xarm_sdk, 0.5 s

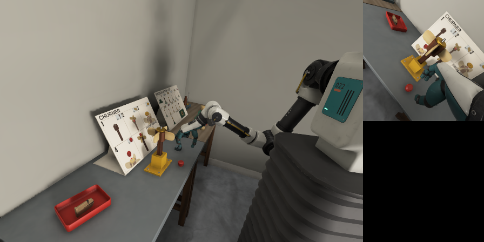R 462 -270 130, 0 0 -100, 100 6 0, 48, tips 15 15 124, 23 78 126, 6 78 125, -10 40 66, -21 39 60. Base. Camera 475 472 563, 3 -92 -38, -99 -8 11
arm.set_servo_cartesian([462.1, -270.4, 129.7, 179.9, -0.1, 93.7])
arm.set_gripper_position(421)
arm.move_thumb(15.3, 15.3, 124.5)
arm.move_index(23.4, 77.7, 125.6)
arm.move_middle(6.1, 78.0, 125.3)
arm.move_ring(-9.7, 40.1, 66.4)
arm.move_little(-20.7, 39.0, 59.7)
base.move(0.0, 0.0, 0.0)

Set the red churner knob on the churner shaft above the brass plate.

arm.set_servo_cartesian([475.6, -267.9, 49.3, 179.9, 0.3, 89.0])
arm.set_gripper_position(423)
arm.move_thumb(15.4, 15.0, 124.5)
arm.move_index(23.4, 77.9, 125.7)
arm.move_middle(6.0, 77.5, 125.5)
arm.move_ring(-9.8, 40.5, 66.8)
arm.move_little(-21.1, 39.1, 59.1)
base.move(-0.2, -0.1, 0.0)
